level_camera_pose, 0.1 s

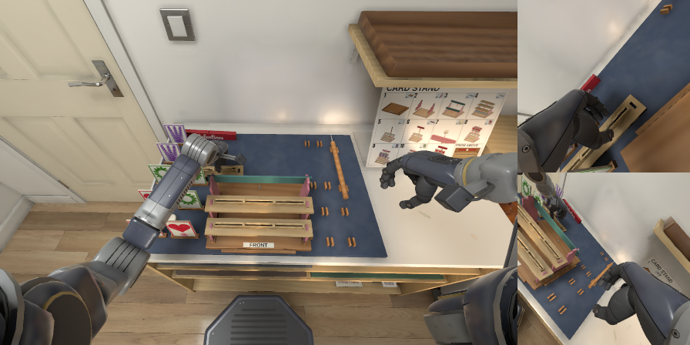R 290 402 233, 0 100 -1, -29 1 96, 36, tips 15 22 124, 24 72 125, 6 72 125, -10 40 66, -21 39 60. L -136 626 477, -11 99 2, -17 0 -98, 25, tips 15 -27 125, 21 -67 126, 4 -67 126, -13 -67 122, -27 -69 110. Base. Head 0 54. Camera 683, 0 81 58, 100 0 0
R572601308500600499471501596036t500500500i500500500m500500500r500500500l500500500 L466656369489599502483500402025t500500500i500500500m500500500r500500500l500500500 B500500500 E500500

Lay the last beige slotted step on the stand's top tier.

Rr500500501l500500501 L466660369489599502483500402016t500495500i500505500m500505500r500505500l500504500
